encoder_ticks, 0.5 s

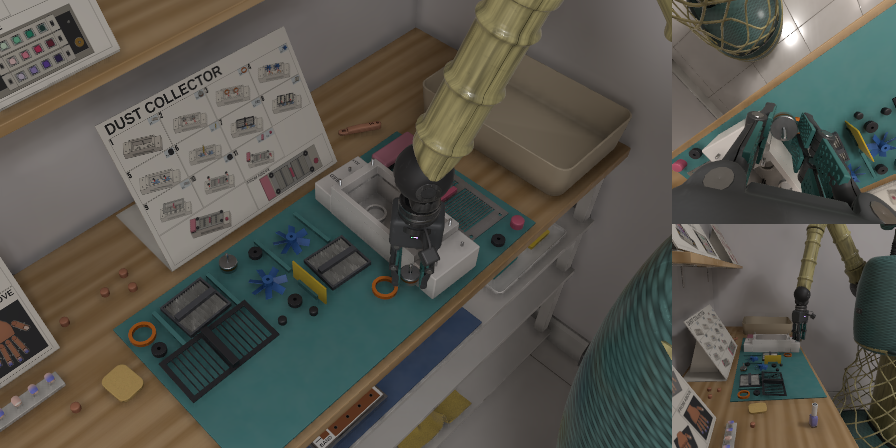R joints 146 -6 23 131 -27 -17 102, 519 -31 124, 1 0 -100, 80 60 1, 31. Torso joints 643. Base. Camera 82 604 1124, 45 -47 -76, -73 -69 0
3713,1978,2308,3533,1737,1852,3204,31,643,0,0,2048

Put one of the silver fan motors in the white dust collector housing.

3711,2020,2227,3495,1816,1816,3279,22,643,0,0,2048
